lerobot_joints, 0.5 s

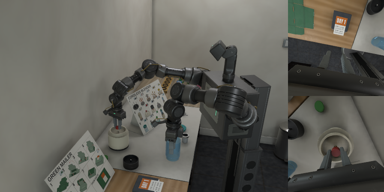R joints 103 12 -127 61 -65 28 -83, 658 -225 148, 0 0 -100, 68 -73 0, 26. L joints 139 42 -125 121 -73 30 -43, 441 311 322, 0 0 -100, -44 -90 0, 34. Torso joints 742. Base. Camera 748 1369 1092, -15 -90 -42, -99 16 0
{"right_j1.pos": 103.5, "right_j2.pos": 12.3, "right_j3.pos": -127.4, "right_j4.pos": 60.9, "right_j5.pos": -65.3, "right_j6.pos": 27.7, "right_j7.pos": -82.5, "right_grip.pos": 24, "left_j1.pos": 138.9, "left_j2.pos": 41.6, "left_j3.pos": -124.6, "left_j4.pos": 121.1, "left_j5.pos": -72.8, "left_j6.pos": 30.1, "left_j7.pos": -43.1, "left_grip.pos": 31, "t1.pos": 742.3, "forward.pos": 0.0, "left.pos": 0.0, "turn_left.pos": 0.0}

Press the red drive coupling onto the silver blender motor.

{"right_j1.pos": 103.2, "right_j2.pos": 12.2, "right_j3.pos": -127.4, "right_j4.pos": 60.7, "right_j5.pos": -65.1, "right_j6.pos": 27.6, "right_j7.pos": -82.5, "right_grip.pos": 0, "left_j1.pos": 138.9, "left_j2.pos": 41.6, "left_j3.pos": -124.6, "left_j4.pos": 121.1, "left_j5.pos": -72.9, "left_j6.pos": 30.1, "left_j7.pos": -43.2, "left_grip.pos": 31, "t1.pos": 742.2, "forward.pos": 0.0, "left.pos": 0.0, "turn_left.pos": 0.0}
